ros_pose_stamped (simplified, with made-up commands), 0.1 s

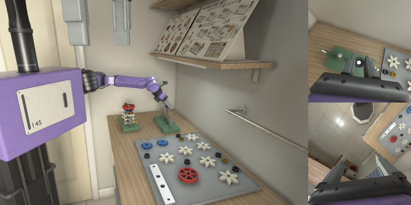R 508 -166 581, 0 0 -100, 0 100 0, 94. L 321 733 171, 42 49 -77, 76 -65 0, 29. Base. Camera 702 -416 572, -37 88 -30, 92 39 1
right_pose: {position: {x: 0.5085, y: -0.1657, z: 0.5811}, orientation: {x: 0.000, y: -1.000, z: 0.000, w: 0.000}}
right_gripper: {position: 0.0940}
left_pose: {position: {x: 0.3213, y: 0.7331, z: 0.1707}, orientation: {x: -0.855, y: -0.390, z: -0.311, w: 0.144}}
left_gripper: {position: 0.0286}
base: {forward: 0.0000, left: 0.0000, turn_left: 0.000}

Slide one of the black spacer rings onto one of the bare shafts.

left_pose: {position: {x: 0.3213, y: 0.7333, z: 0.1425}, orientation: {x: -0.855, y: -0.390, z: -0.311, w: 0.143}}
left_gripper: {position: 0.0004}
